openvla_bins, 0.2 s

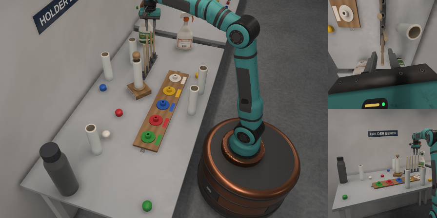R -76 -468 1620, -1 67 74, -100 -7 5, 31. Base. Camera 1145, 1 -67 -74

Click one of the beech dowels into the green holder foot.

128 140 142 128 128 128 72 128 128 128
